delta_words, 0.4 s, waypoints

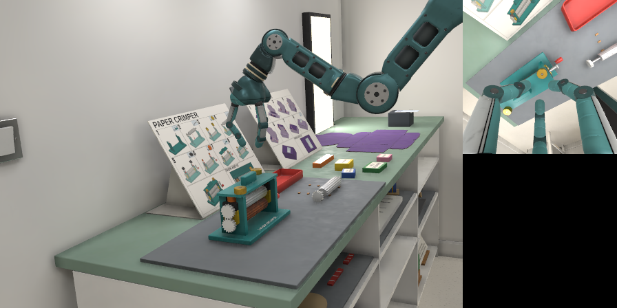R 40 207 1215, 0 100 0, 100 0 -7, 35, tips 0 -27 153, 22 13 153, -22 13 153. Base. Camera 1277, -1 19 98, 100 7 0

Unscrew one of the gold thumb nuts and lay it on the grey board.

R right 2 down 73 away 8 cw 1 open 1t500501500i500501500m500501500 B500500500
